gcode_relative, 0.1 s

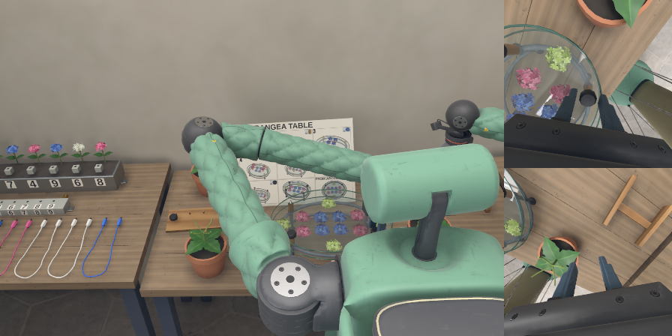R 631 -273 232, 0 0 -100, 65 -76 0, 39. L 502 -33 141, 0 0 -100, -97 -26 0, 39. Camera -555 257 1168, 80 5 -59, 1 -100 -7

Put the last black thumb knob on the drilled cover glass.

T2 G91 G1 X3.3 Y7.6 Z13.3 A0.2 B0.1 C1.5 S38.8
